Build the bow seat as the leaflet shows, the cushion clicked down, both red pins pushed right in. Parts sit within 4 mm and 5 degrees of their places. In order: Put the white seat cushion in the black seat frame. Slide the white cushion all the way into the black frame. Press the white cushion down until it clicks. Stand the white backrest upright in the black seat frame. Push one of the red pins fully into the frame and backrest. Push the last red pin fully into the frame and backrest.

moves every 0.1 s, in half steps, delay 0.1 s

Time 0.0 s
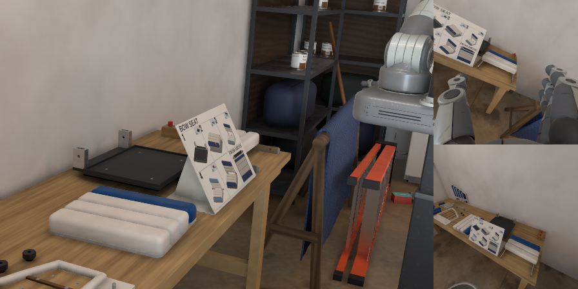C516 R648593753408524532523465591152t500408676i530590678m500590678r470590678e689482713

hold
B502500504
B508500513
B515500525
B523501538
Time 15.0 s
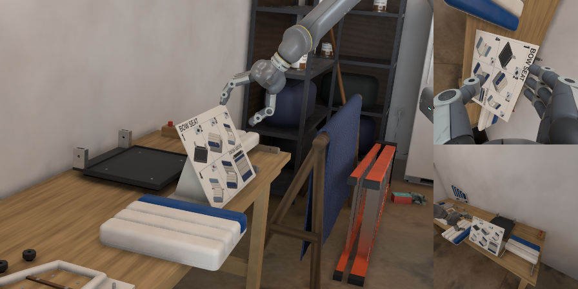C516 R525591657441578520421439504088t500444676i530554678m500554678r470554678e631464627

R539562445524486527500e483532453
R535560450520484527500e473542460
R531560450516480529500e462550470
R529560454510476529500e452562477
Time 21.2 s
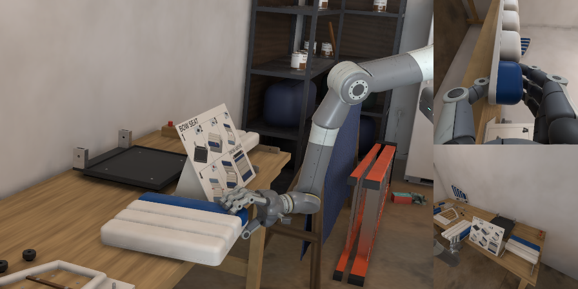C516 R520655613412505452495400498043t500469673i530529678m500535678r470535678e597556630

R498432500491500519500t500531488i500478492m500480494r500479493e491478519
R500436500491500521500e492484525
R500450500491500517500
R498472500495500512500
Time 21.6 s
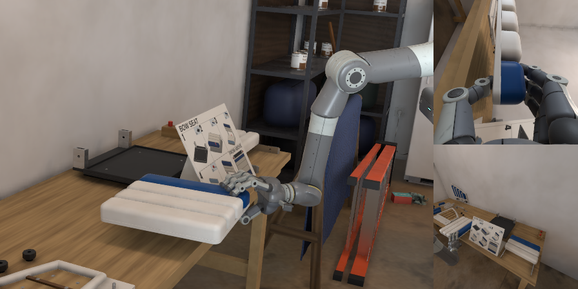C516 R520643613412495453504400503043t500469673i530530679m500535678r470535678e595549632

R498488498
R502498500t500530490m500478494
hold
hold
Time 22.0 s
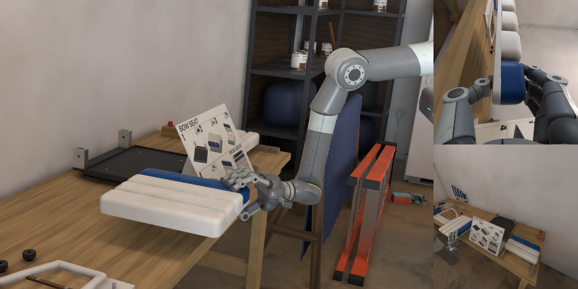C516 R519642613412494453505400503043t500469673i530529679m500535678r470535678e595548633

hold
R500496498
hold
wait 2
R506472502
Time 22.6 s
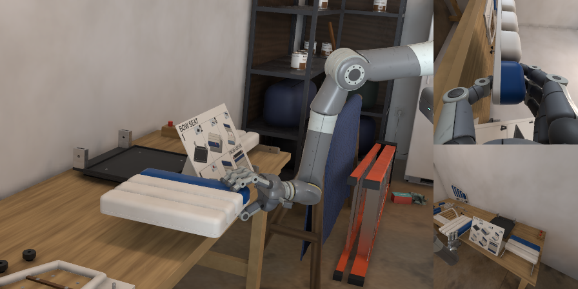C516 R519642613412494453505400503043t500469673i530529678m500535678r470535678e595548633

R510448501
R512424503
R514410503
R514400503e501422510
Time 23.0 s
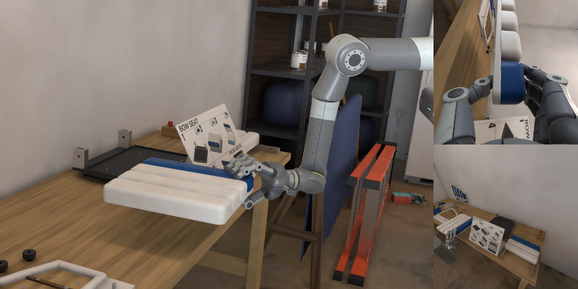C516 R522630613412495453504400503043t500469673i530529678m500535678r470535678e594539633

R516400503t500529490i500477491r500478493e506422504
R516400503e510420507
R514398503e515420511
R514398503e519422513
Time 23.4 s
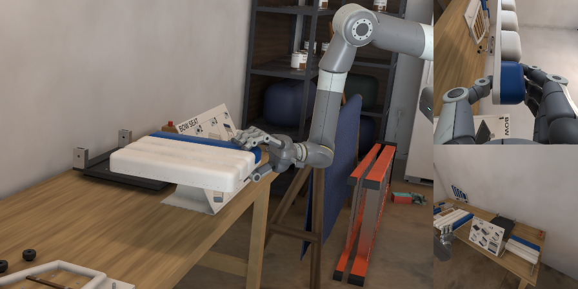C516 R526606614412495453504400503043t500469673i530529678m500535678r470535678e597512632

R516398503e523422511
R518400503e527426512
R516400503e533424510
R516400505e539426508
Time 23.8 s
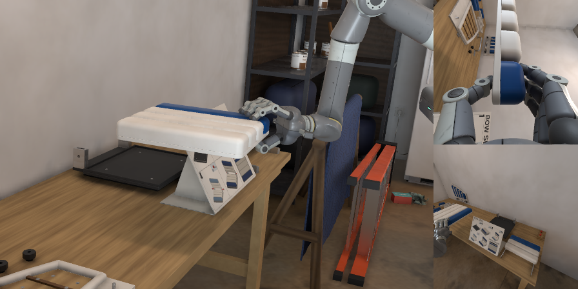C516 R530585615412495453504400503043t500469673i530529678m500535678r470535678e605492632

R516400503e545426507
R516402503e549430507
R514406505t500529491i500477491m500478493e549436507
R512422503e541450509
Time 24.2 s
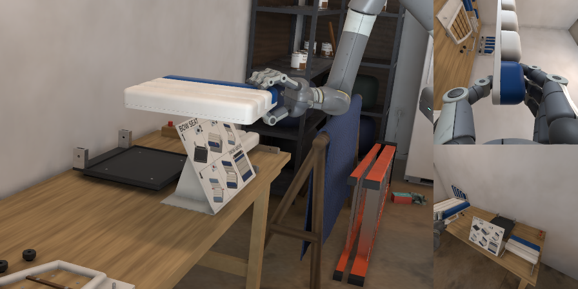C516 R533564616412495453504400503043t500469673i530529678m500535678r470535678e618474631

R508442501e529468510
R504466502e512488507
hold
hold
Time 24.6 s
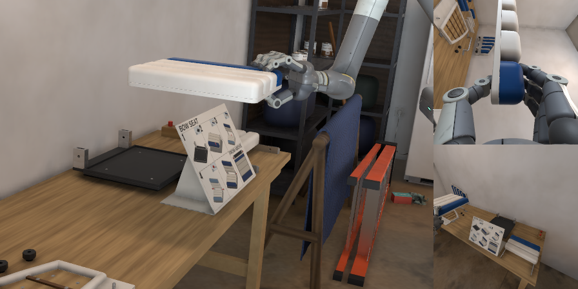C516 R535557616412495453505400503043t500468674i530529678m500534678r470534678e624468632

R498496500497500508500
R500496500495500510500
hold
R500496500
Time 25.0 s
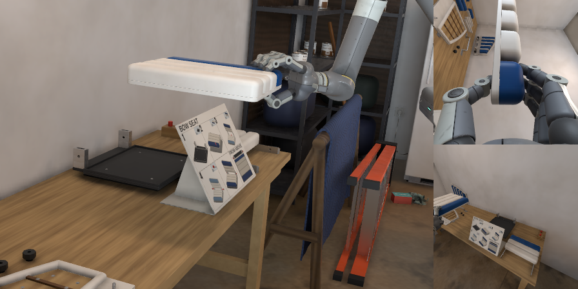C516 R535557616412492453506400504043t500468674i530529678m500534678r470534678e623469632

hold
R500496500499500508500
B502500500
B509500500
B518500500
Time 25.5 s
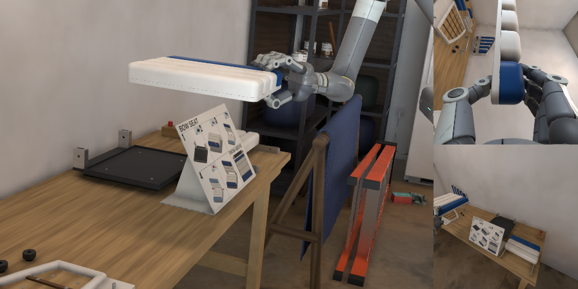C516 R534557616412492453507400504043t500468674i530529678m500534678r470534678e621469632

R496498502496500506500 B528500500
Rt500529491m500479492 B536500500
B544500501
B551500501
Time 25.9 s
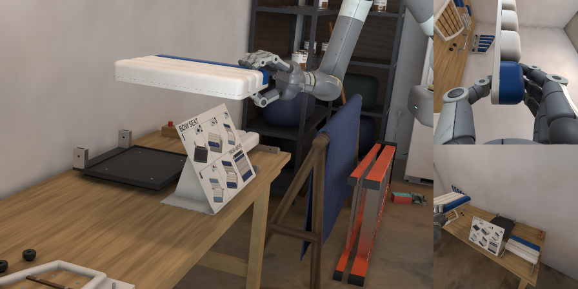C516 R521557619412492453507400504043t500468674i530528678m500534678r470534678e606469635

B557500501
B562500501
B566500501
B568500501
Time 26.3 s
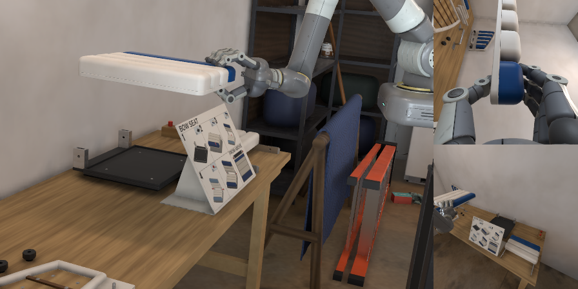C516 R496557622412492452507400504043t500468674i530528678m500534678r470534678e580469639

B569500501
B568500501
B566500501
B562500501
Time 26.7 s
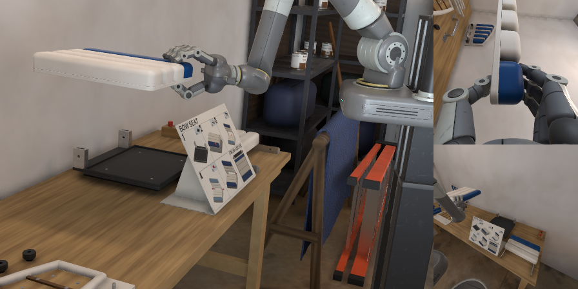C516 R466557627413492452507400504043t500468674i530528678m500534678r470534678e550469644

B558500500
B552500500
B545500501
B538500501
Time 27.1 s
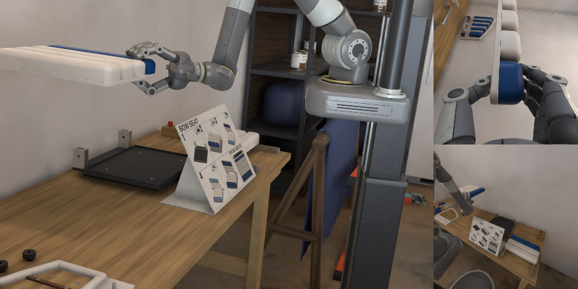C516 R441557631413492452507400504043t500468674i530528678m500534678r470534678e527469648

B529500500
B520500500
B511500500
hold
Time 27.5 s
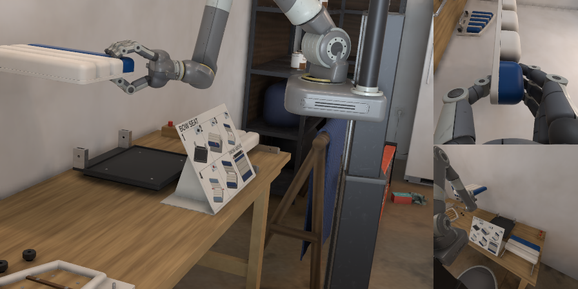C516 R430557632413492452507400504043t500468674i530528678m500534678r470534678e518469649

hold
hold
hold
hold
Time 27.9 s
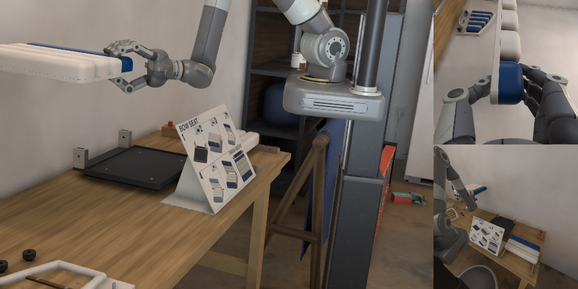C516 R430557632413492452507400504043t500468674i530528678m500534678r470534678e518469649

R503504490496510506500
R509514475494520506500
R512528461494528506500
R515536453494534504500e497524442
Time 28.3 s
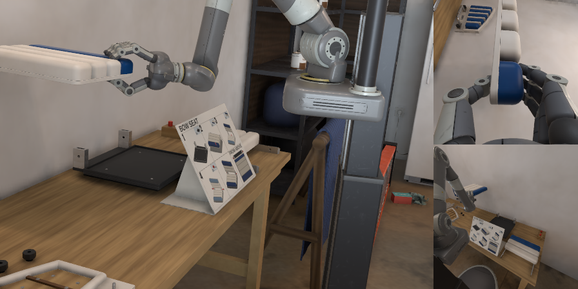C516 R431560629408491461508400505043t500468674i530528678m500534678r470534678e517471645

R519546451494538504500e494534430
R523554453496538506500e484548433
R522560463496538506500e478558433
R521566473494540506500
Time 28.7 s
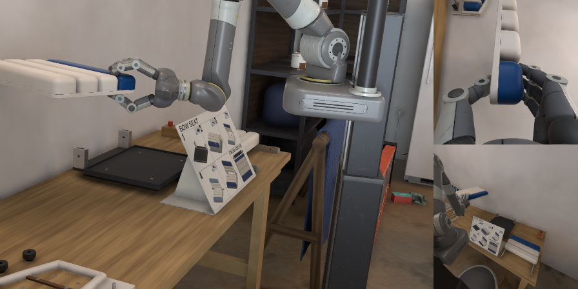C516 R435571620401492488508400505043t500467674i530528678m500534678r470534678e516480631

R521568485496540506500
R520570497496538506500
R517570511496538504500
R515570525498538504500
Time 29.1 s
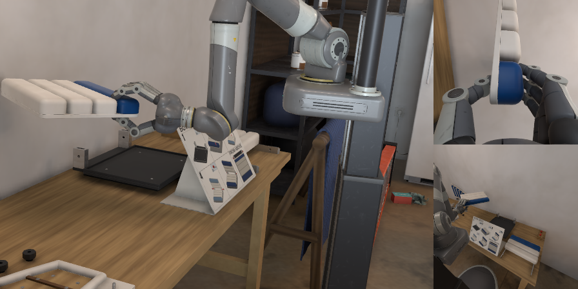C516 R439587618402492517509401506043t500467674i530528678m500533678r470534678e513496619

R514568539498538504500t500530491i500478491r500479492
R515568547498538504500
R513566557498538504500
R512564565498538502500
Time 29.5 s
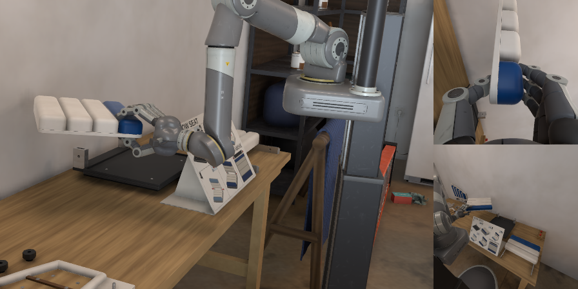C516 R443603628411495545509401506043t500467674i530527678m500533677r470533677e510511613

R512562569498538502500
R512560575498538502500e475560513
R511560582498538502500e471556524
R509558586498538502500e475554523
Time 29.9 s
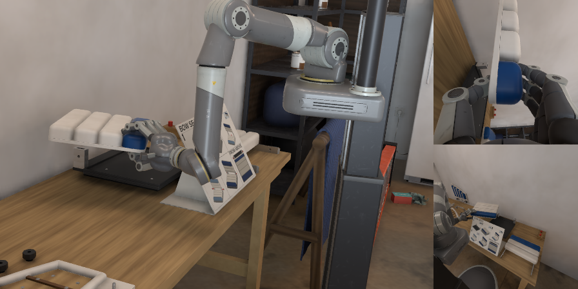C516 R446617644428499569509401507043t500467675i530527678m500533677r470533677e505523616

R511556584498536502500
R513552581498534500500
R510542570498528500500
R507530554500522502500
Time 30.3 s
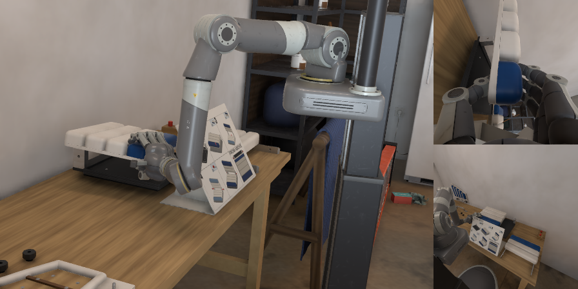C516 R448630663449504586509401510043t500467675i530527678m500533677r470533677e499532623

R504514528502512502500
hold
hold
hold
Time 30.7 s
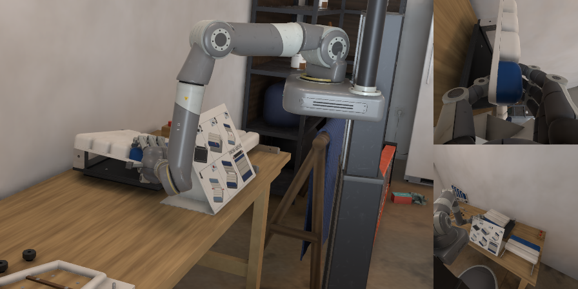C516 R449633668456506589510401512043t500466675i530527678m500533677r470532677e498533625

R502498500510500501500
R504508502512498497500
R508526504510498491500
R508534504510498491500e494530508
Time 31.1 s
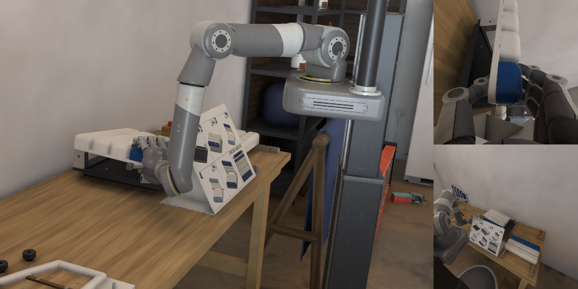C516 R450635668455505589507401509043t500466675i530527677m500533677r470532677e498536625

R504530504
R500522502
R502518500
R502514500
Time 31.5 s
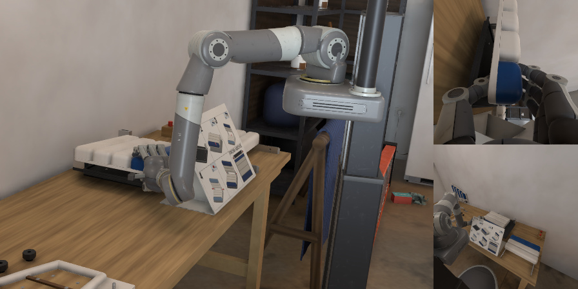C516 R450641668455506589504400508043t500466675i530527677m500533677r470532677e498542626

hold
hold
hold
R502498502502500500500t500524493i500484494m500485495r500485495
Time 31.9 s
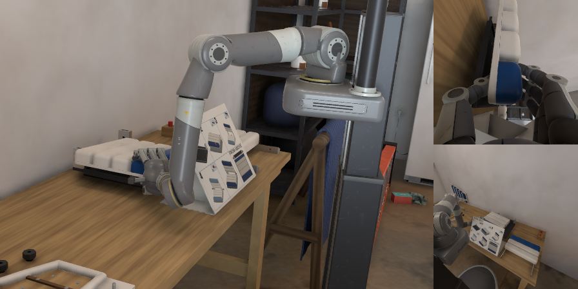C516 R450643668455506589504400508043t500466675i530527677m500533677r470532677e498543626

Rt500508499i500494499m500495499r500495499
R500498502504500500500t500499500i500501500m500501500r500501500
Rt500498500i500502500m500502500r500502500
Rt500498500i500503500m500503500r500503500
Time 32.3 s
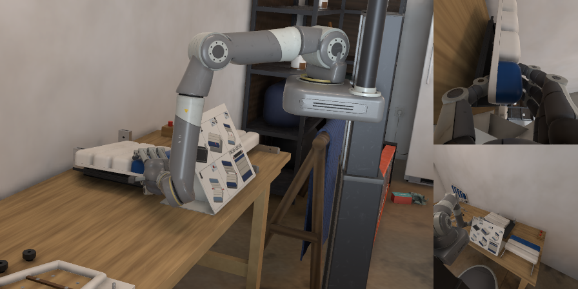C516 R450643668455508589502400510048t500463675i530529678m500534677r470533677e497543627

Rt500498500i500504500m500504500r500504500
Rt500490500i500516500m500512500r500512500
Rt500480500i500524500m500520501r500520501
Rt500470499i500529500m500526501r500526501
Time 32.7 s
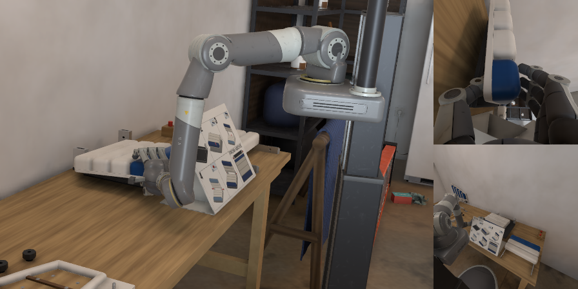C516 R450643668454506589503400508066t500453676i530539678m500542678r470542678e498543626

Rt500466497i500528500m500527500r500527500
Rt500470495i500521499m500519499r500519499
Rt500478495i500512499
Rt500498501r500504500
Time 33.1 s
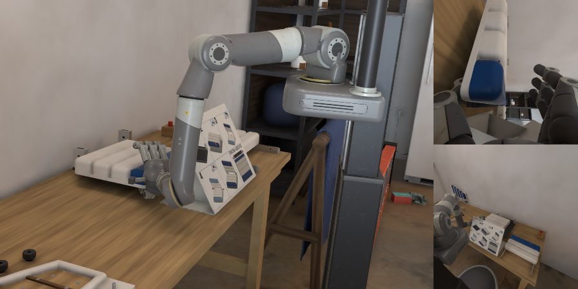C516 R450643668454506589503400508132t500416673i530571678m500571678r470571678e498543626

Rt500510503
Rt500513504
hold
hold
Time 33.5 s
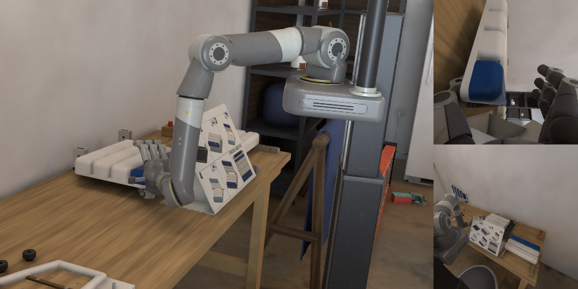C516 R450643668455506589503400508128t500422675i530573678m500573678r470574678e498543626

hold
hold
R493500482
R486502461
R479502445
